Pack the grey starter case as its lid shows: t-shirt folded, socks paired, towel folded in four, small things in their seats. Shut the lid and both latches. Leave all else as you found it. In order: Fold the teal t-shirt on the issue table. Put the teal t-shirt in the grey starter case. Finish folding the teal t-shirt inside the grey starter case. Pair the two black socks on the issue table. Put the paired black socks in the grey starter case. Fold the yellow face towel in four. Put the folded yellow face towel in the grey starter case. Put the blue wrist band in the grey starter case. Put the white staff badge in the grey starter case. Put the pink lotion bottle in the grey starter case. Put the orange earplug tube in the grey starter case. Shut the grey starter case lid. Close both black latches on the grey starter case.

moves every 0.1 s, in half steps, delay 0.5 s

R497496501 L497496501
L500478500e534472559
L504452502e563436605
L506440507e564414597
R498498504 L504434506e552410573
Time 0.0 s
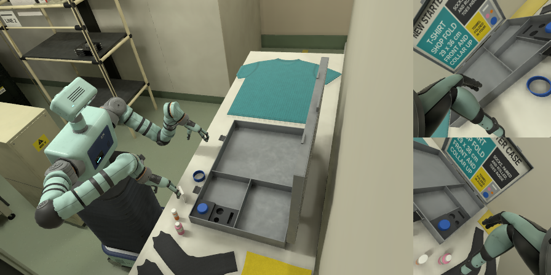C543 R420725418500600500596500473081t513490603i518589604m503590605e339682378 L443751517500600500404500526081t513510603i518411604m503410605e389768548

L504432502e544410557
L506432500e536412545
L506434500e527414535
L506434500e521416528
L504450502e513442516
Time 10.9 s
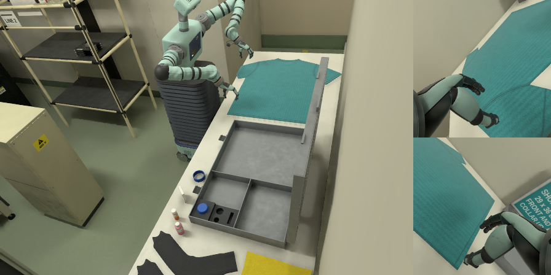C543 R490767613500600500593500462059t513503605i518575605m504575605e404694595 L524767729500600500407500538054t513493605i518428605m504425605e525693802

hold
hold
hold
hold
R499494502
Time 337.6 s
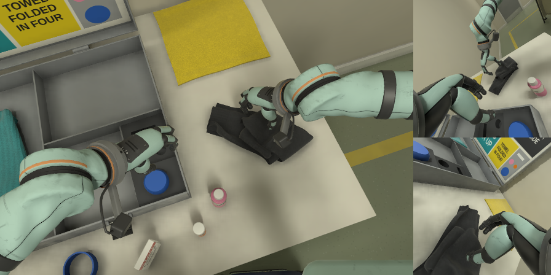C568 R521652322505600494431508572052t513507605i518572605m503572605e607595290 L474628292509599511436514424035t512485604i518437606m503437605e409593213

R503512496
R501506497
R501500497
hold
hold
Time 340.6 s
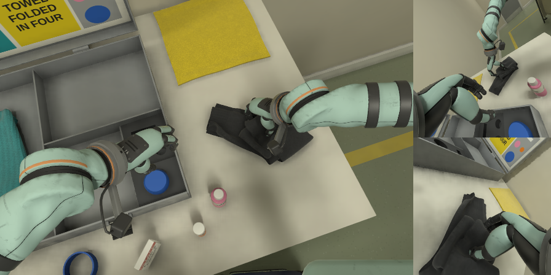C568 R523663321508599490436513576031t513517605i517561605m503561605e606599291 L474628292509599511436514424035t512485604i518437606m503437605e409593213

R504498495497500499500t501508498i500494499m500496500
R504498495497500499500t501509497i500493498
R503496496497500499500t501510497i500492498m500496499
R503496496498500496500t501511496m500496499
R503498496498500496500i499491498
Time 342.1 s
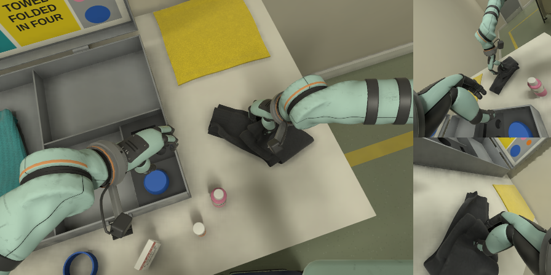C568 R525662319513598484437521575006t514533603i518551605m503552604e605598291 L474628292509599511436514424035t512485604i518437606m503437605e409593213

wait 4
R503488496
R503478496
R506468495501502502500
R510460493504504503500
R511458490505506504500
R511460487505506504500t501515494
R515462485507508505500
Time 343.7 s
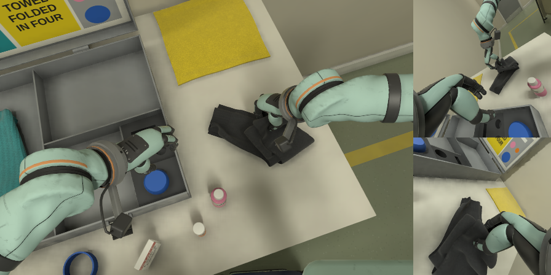C568 R526653317510598486439518577005t514533603i517551605m503550604e609591289 L474628291509599511436514424035t512485604i518437606m503437605e409593213

R523490466514516509500
R522496464513516507500e509480486
R522498464512514505500
R522496464511514503500
R516496471508512503500
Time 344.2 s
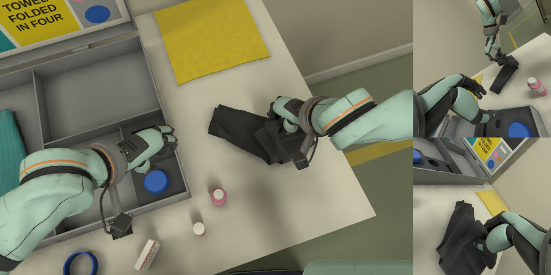C568 R531645311502600497448503585005t513533603i517551605m503551604e616585284 L474628292509599511436514424035t512485604i518437606m503437605e409593213

R512498480505508502500
R508498489503504501500
hold
hold
hold
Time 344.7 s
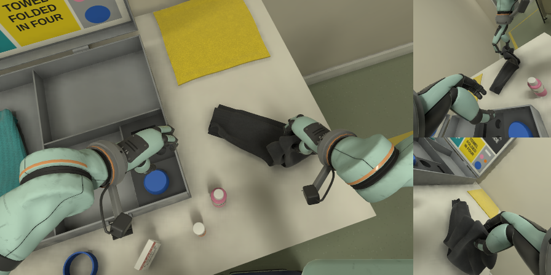C568 R537644302495599510461489591005t513533603i517551605m503551604e619579280 L474628292509599511436514424035t512485604i518437606m503437605e409593213

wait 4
R504500491497502499500
R506502486494504497500
R508506480489504497500
R509510475486506496500
R511512474488506495500
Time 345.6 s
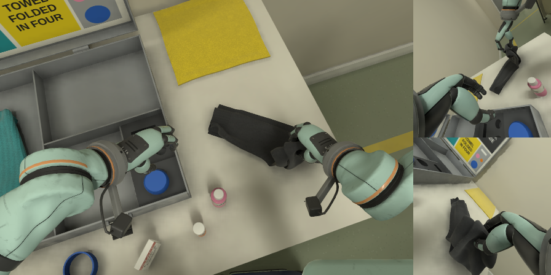C568 R538644300495599513465486593005t513533603i517551605m503551604e619578280 L474628292509599511436514424035t512485604i518437606m503437605e409593213

R512512476489504497500
R510516477489502497500
R509518479489500497500
R508520480492500497500
R507522483495500498500
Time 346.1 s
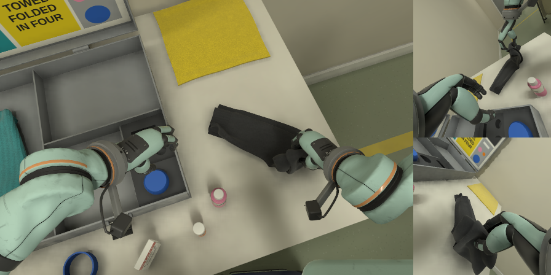C568 R540646295498600505468494594005t513533603i517551605m503551604e618577279 L474628292509599511436514424035t512485604i518437606m503437605e409593213

R506518486495500498500
R504512491
R503504494
hold
hold
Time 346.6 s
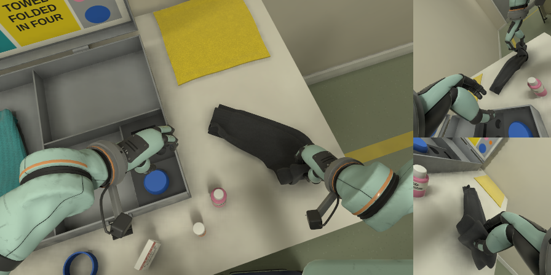C568 R542651289501600496469504595005t512533603i517551605m503551604e617577280 L474628292509599511436514424035t512485604i518437606m503437605e409593213

hold
hold
hold
hold
hold
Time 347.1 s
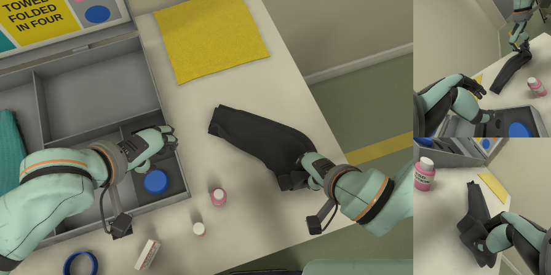C568 R543655287502600493469507595005t512533603i517551605m503551604e616579281 L474628291509599511436514424035t512485604i518437606m503437605e409593213

hold
R501498502495500498500
R499498507488500495500
R497498511481500494500
R497498511478500493500
R498500513478500493500
R498500513477500494500
R496500514476500492500
R496502514477500492500
R496504514478500493500
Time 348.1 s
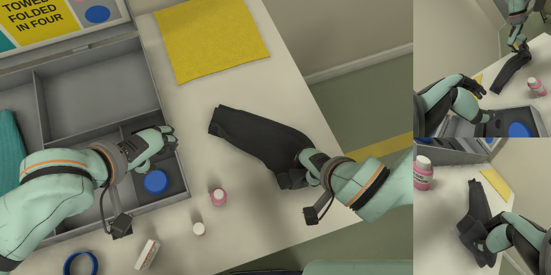C568 R542655289505599485470516594005t512533603i517550605m503551604e616580281 L474628291509599511436514424035t512485604i518437606m503437605e409593213

R499502514478500493500
R499504514476500492500
R496506514476500492500
R496508514478500493500
R497510515478500493500
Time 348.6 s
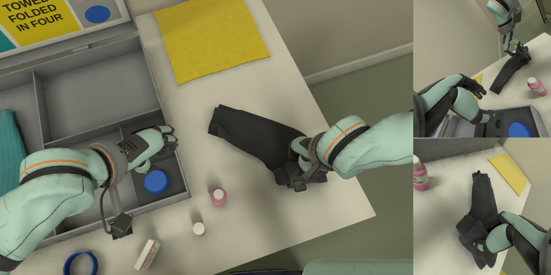C568 R541655292512592463472539588005t512532604i517550604m503550604e614582284 L474628292509599511436514424035t512485604i518437606m503437605e409593213

R496510514477500492500
R498512513477500492500
R498510510484500495500
R501504506489500497500
R501500502
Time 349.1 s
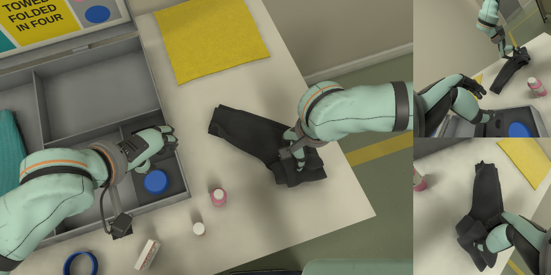C568 R540657296518580443475559576005t512532604i517549604m503550604e609587287 L474628292509599511436514424035t512485604i518437606m503437605e409593213

R502498499
R503498496500500500500
hold
hold
hold
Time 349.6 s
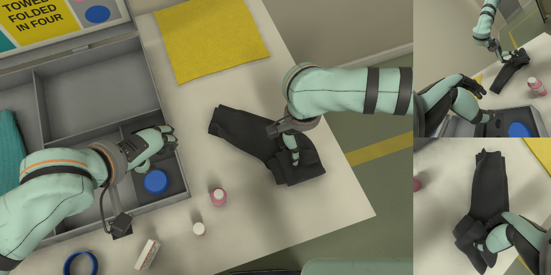C568 R539660299522568430479574564005t513532604i517549604m503550604e602593290 L474628292509599511436514424035t512485604i518437606m503437605e409593213

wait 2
R502496499
hold
R502498499497500499500
hold
R504498498495500498500
R503498496495500498500i500491497
R501498497495500498500t502513495i500493498m500497499
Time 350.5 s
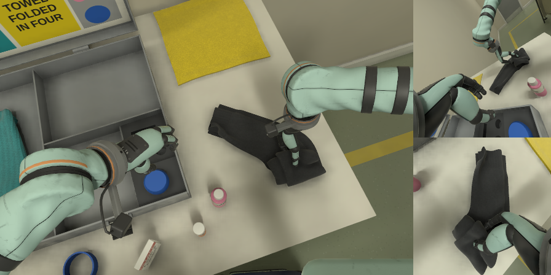C568 R539660299523567429479574564005t513532604i517549604m503550604e602593290 L474628292509599511436514424035t512485604i518437606m503437605e409593213

R502498499495500498500t501503499i500499500m500500501
R504498498500500500500t500496500i500503501m500502501
R504496495508500503500t500494501i501504501m500503501
R505494493516500505500t500494501i501504501m500503501
R504494491523500508500t500495500m500503500
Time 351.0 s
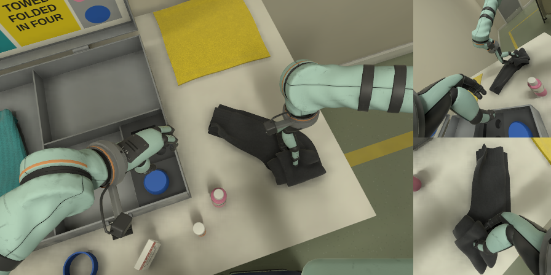C568 R539660299524564427480577561005t513532604i517549604m503550604e601594290 L474628292509599511436514424035t512485604i518437606m503437605e409593213

R503494492525500509500t500498500
R503496492525500509500m500501500
R503498494525500509500t500501500
R504498495527500508500i500499500m500499500
R504498495527500508500
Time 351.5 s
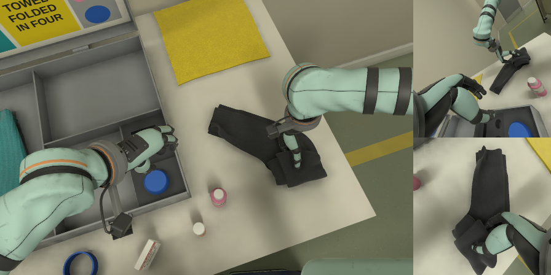C568 R539660299522569431479572566016t513525605i518554606m503553605e603593290 L474628292509599511436514424035t512485604i518437606m503437605e409593213

R503498494524500508500t500501500
R503500494524500508500
R503500496525500509500t500501500m500499500
R502498495525500509500
R503498494527500508500t500501500i500499500
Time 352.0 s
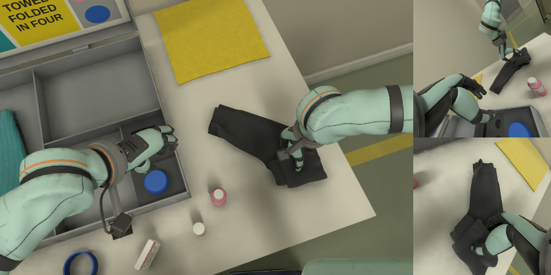C568 R539661298516586451473551582017t513524605i518554606m503554605e609589288 L474628292509599511436514424035t512485604i518437606m503437605e409593213

R503500494527500508500
R504500495524500508500t500499500i500501500m500501500
R501498497517500507500t500498500
R500498500509500504500t500498500i500502500m500502500
R501498502t500496500i500503500m500503500
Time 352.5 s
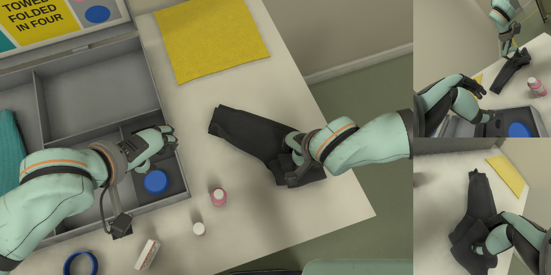C568 R539662298509596474470528591015t513525605i518553606m503553605e613586286 L474628292509599511436514424035t512485604i518437606m503437605e409593213

R501498502503500501500t500497500i500502500m500502500
R501498502505500502500t500495499i500504499m500503500
R501498502i500502499
R501498502503500501500t500494500i500504500m500504500
R501498502505500502500
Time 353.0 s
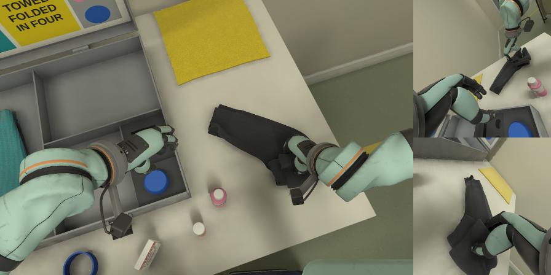C568 R539662298503599490469511595018t513524605i518555606m503555605e614585285 L474628292509599511436514424035t512485604i518437606m503437605e409593213

R501498502t500494500i500504500m500504500
R500498500504500503500
R500496500506500503500t501495500i500504500m500504500
R501494502508500503500t501496500
R501494502511500503500t501495500i499504500m500504500
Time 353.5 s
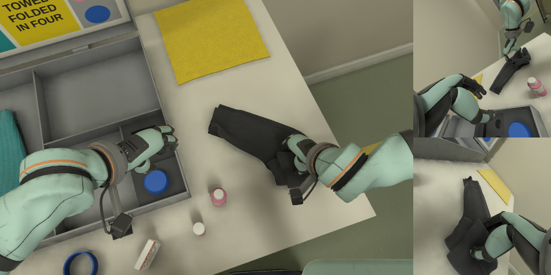C568 R539662299502600493469507595030t512517604i518559605m503559605e614586285 L474628292509599511436514424035t512485604i518437606m503437605e409593213

R500496500514500504500t500498500
R500496500514500504500i500504500m500504500
R501494502514500504500e496498500
R502494499512500505500t500499500i500503500m500503500
R501494497508500503500t500500501
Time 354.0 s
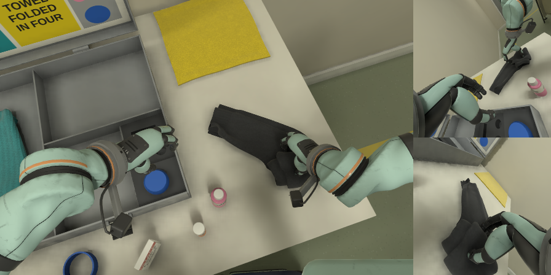C568 R539662300500600499469501595041t513510604i518564605m503564605e614586286 L474628292509599511436514424035t512485604i518437606m503437605e409593213

hold
R502496499
R502498499501500502500
hold
hold
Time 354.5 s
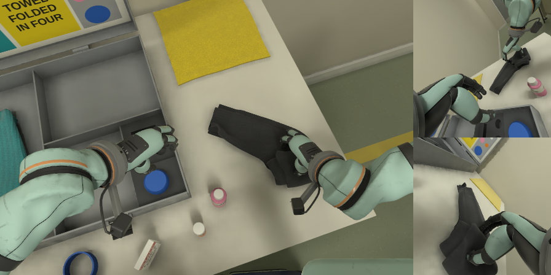C568 R538661301496599511469489594048t513508604i518569605m503569605e613586286 L474628292509599511436514424035t512485604i518437606m503437605e409593213

hold
Rt500500499
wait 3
R502490495496502497500t500502500i500499500m500499500
R501482493491500496500t500504500i500497500m500497500
R500476487486500496500t500504500i500498500m500499500
R502476478485500497500t500509500i500494500m500497500
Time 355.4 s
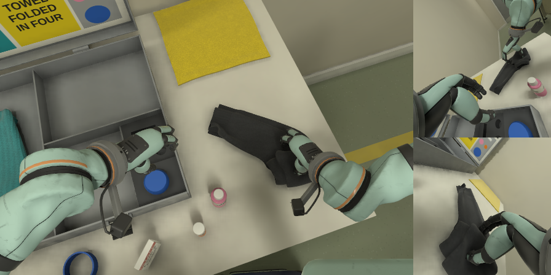C568 R538661301496599512469487594049t513508604i518570605m503570605e613586286 L474628292509599511436514424035t512485604i518437606m503437605e409593213

R507484474489500497500t500502500i500499500m500499500
R511494469492500497500t500506500i500495500m500497500
R513496468495500498500t500498500i501500500
R513500468495500498500t500497500i500501500m500499500
R509512475500500500500
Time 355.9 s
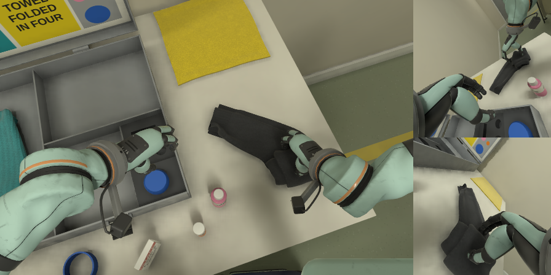C568 R538658299499600504469496595044t513512604i517567605m503568605e613583284 L474628292509599511436514424035t512485604i518437606m503437605e409593213

R507522483505500502500
R505526488511500503500
R503522492516500505500
R503516492520500508500
R499510489523500508500m501501500e465500507
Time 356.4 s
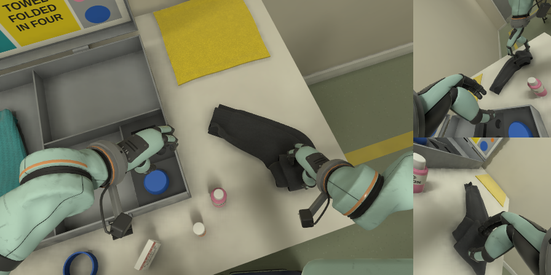C568 R541657291500600498469502595039t513514604i518565605m503565605e614580282 L474628291509599511436514424035t512485604i518437606m503437605e409593213

R489508483518496509500e405424469
R499504494512498505500e362366419
R512498505506504499500e403404427
R510498506t500499501e465470471
hold
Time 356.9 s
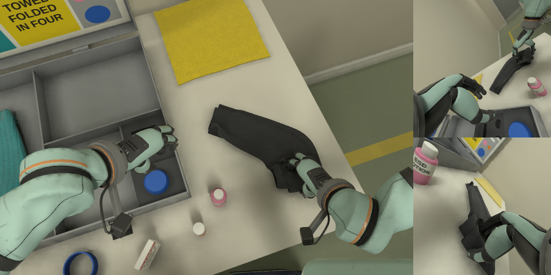C568 R541663289496599512470487594041t513512604i518566605m503566605e610584285 L474628292509599511436514424035t512485604i518437606m503437605e409593213

hold
Rm499500501
Rt498500500
hold
Rt498500500m500499500
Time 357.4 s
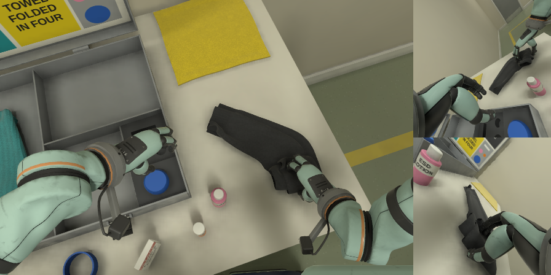C568 R541663289493598521470478593041t513512604i518566605m504566605e588564273 L474628291509599511436514424035t512485604i518437606m503437605e409593213

hold
Rt498501500i500499500m500498500
R502500499503500501500t499505500i500497500
Rt500511498i500493499m500496499e491502500
R501500502503500501500t501517496i500489498m500494498
R501498502505500502500t502518495i500488497m500492498e488502499
R501498502t501513497i500490498m500493499e495504503
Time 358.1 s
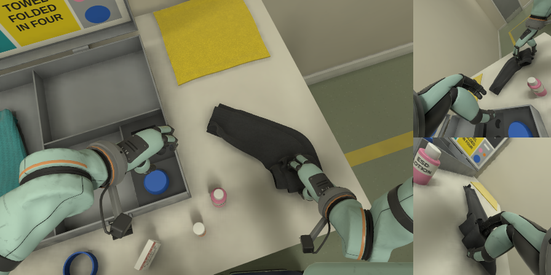C568 R541663289493598520470479593041t513513605i517566605m503566605e588563273 L474628291509599511436514424035t512485604i518437606m503437605e409593213

R499498503505500502500i500493499m500494500e505514513
R499498503505500502500t500505499m500495500e511522521
R499500503505500502500i500495499m500495500e515526524
Rt500504499e509520518
R500500500503500501500
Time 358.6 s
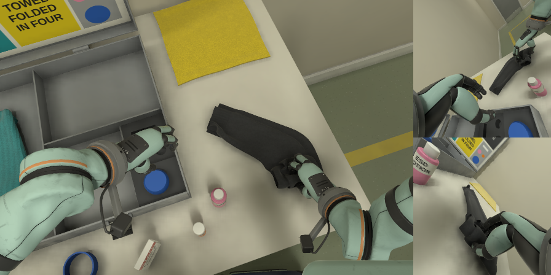C568 R541664290492597523470475592017t514528602i517556604m504560604e586563272 L474628292509599511436514424035t512485604i518437606m503437605e409593213

R500498500t501507498i500494498m500496499e507510510
R501498502503500501500t501508498i499493499e514516513
Rt501509497i499492498m500496499e516516514
R501498502t501509497
Rt501510496i500491497m500496499e514516513
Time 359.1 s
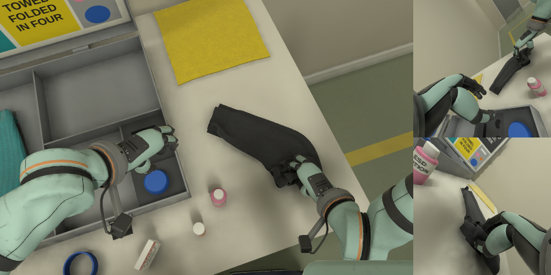C568 R540664291491596527471471591007t513533601i518551603m503554604e588567276 L474628292509599511436514424035t512485604i518437606m503437605e409593213

R500498500e517520516
Rm500496499e516518514
R503498501501500502500i500491497e515520512
Rm500495499e515520512
R500498500t501511496i499490497e515520512
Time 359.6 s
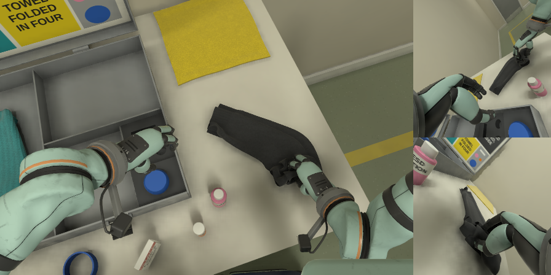C568 R540663292491595529471470591005t513534602i517551604m503552604e590569278 L474628292509599511436514424035t512485604i518437606m503437605e409593213

Ri499490497e515520512
hold
Ri500490496m501495498e508512507
Rt502512495
hold
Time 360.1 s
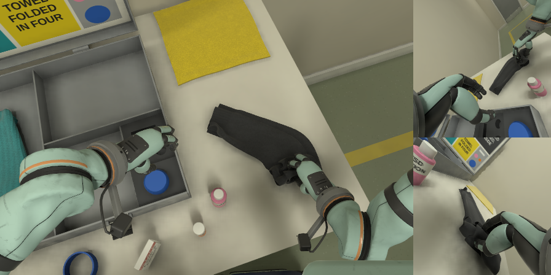C568 R540663292490595529471469591005t513534602i518550604m503551604e594573281 L474628292509599511436514424035t512485604i518437606m503437605e409593213

hold
hold
hold
hold
hold
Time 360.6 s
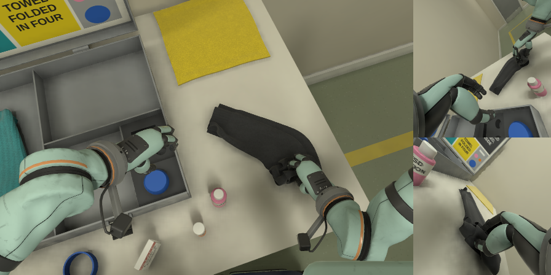C568 R540663292491595529471469591004t513533602i518550604m504550604e596576283 L474628291509599511436514424035t512485604i518437606m503437605e409593213

hold
R501492502496498497500
R502486504491498496500
R500480504484496495500
R498476505478494493500
R499476507478492493500
R498478510478492493500
R497480511479492491500
R497482511479490491500
R497484511479490491500
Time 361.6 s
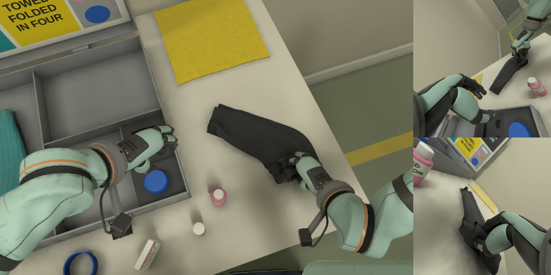C568 R540661293493597522469477592004t513533602i518550604m504550604e601573281 L474628292509599511436514424035t512485604i518437606m503437605e409593213

R497486511481490490500
R496486514482488491500
R494486514482486491500
R494490514482486491500
R494492514484486490500
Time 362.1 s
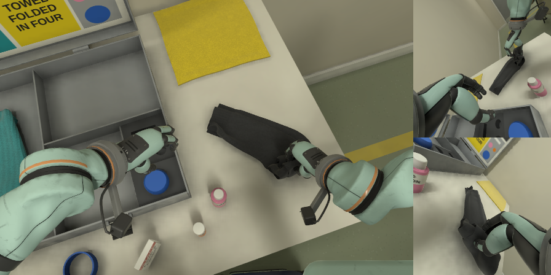C568 R539656295500600501460499592004t513533602i518549604m504550604e609568276 L474628292509599511436514424035t512485604i518437606m503437605e409593213

R497494511487488493500
R498494505491492496500t501513495
hold
hold
R501498497500498500500
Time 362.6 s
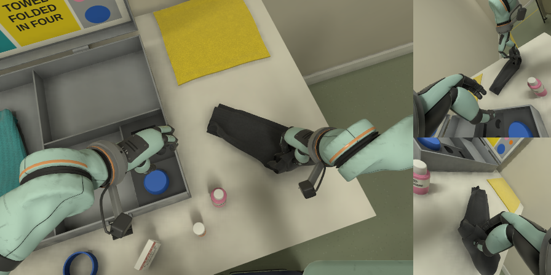C568 R537653299510598484451519585004t514533602i518549604m504549604e609569276 L474628292509599511436514424035t512485604i518437606m503437605e409593213

hold
Ri499490497
hold
Rt501514495
hold
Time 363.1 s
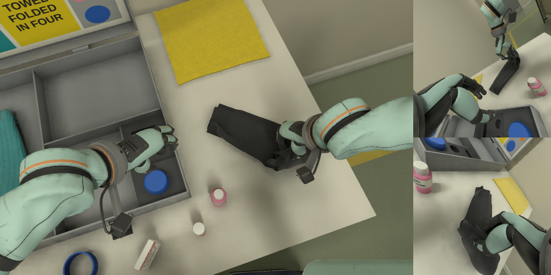C568 R537653301515596477447527580004t514532603i518549604m504549604e609571278 L474628292509599511436514424035t512485604i518437606m503437605e409593213

Ri500490496m500495498
Rt501515494
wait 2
R501498502495498496500
R497498506492494493500
R494500510488490490500
R492500511485486488500
R491500509482486487500
R490502507483486484500
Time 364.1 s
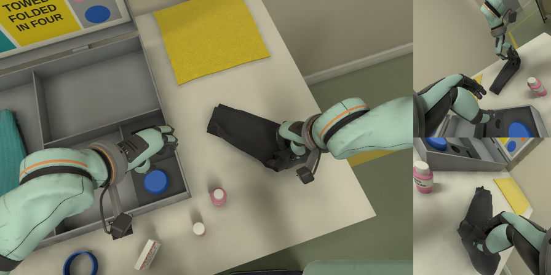C568 R536653301515596477446527580004t514532603i517549605m504549604e609571278 L474628292509599511436514424035t512485604i518437606m503437605e409593213

R491504509483486484500
R491502509484486486500
R490504507485484485500
R490504507485484485500
R490506507484486483500
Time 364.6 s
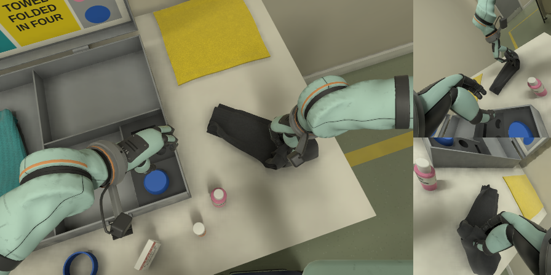C568 R535653303527590467442543570004t514532603i517549604m504549604e603575282 L474628292509599511436514424035t512485604i518437606m503437605e409593213

R489506508486486482500
R488508507488486481500
R488510504489484483500e446544508
R491512505489484483500e453554509
R491512505489486483500e450552504
